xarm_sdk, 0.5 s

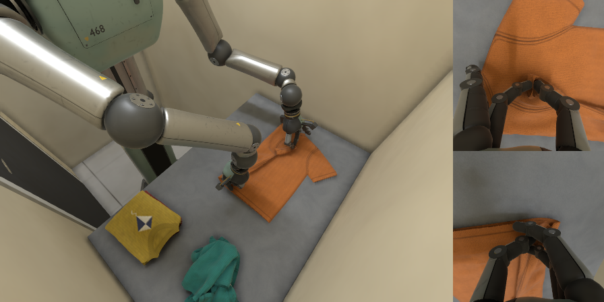R 452 54 31, -19 0 -98, -98 0 19, 0, tips 0 4 139, 23 -15 138, 0 16 150, -23 -3 140. L 535 367 37, 32 0 -95, 0 -100 0, 0, tips 0 17 145, 23 -86 142, 0 0 145, -23 -86 142. Base. Camera 692 -236 785, -39 42 -82, 75 66 -2
right.set_servo_cartesian([451.8, 54.1, 30.8, 169.0, 0.1, -89.9])
right.set_gripper_position(0)
right.move_thumb(0.0, 4.4, 139.0)
right.move_index(23.0, -14.7, 138.0)
right.move_middle(0.0, 16.1, 149.7)
right.move_ring(-23.0, -3.2, 140.0)
left.set_servo_cartesian([535.1, 367.2, 37.0, 180.0, -18.6, 0.1])
left.set_gripper_position(0)
left.move_thumb(0.0, 17.3, 144.6)
left.move_index(23.0, -86.0, 141.9)
left.move_middle(0.0, -0.4, 145.1)
left.move_ring(-23.0, -85.6, 142.2)
base.move(0.0, 0.0, 0.0)

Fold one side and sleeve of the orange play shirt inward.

right.set_servo_cartesian([450.0, 54.0, 32.9, 169.0, 0.1, -89.9])
right.move_thumb(0.0, 21.3, 126.2)
right.move_index(23.0, -14.6, 138.3)
right.move_middle(0.0, -13.6, 137.1)
right.move_ring(-23.0, -3.8, 139.7)
left.set_servo_cartesian([525.4, 367.9, 46.8, 179.9, -20.0, 0.1])
left.move_thumb(0.0, 12.9, 142.4)
left.move_index(23.0, -89.8, 139.2)
left.move_middle(0.0, 5.7, 142.0)
left.move_ring(-23.0, -89.6, 139.3)
base.move(-0.2, 0.0, 0.0)
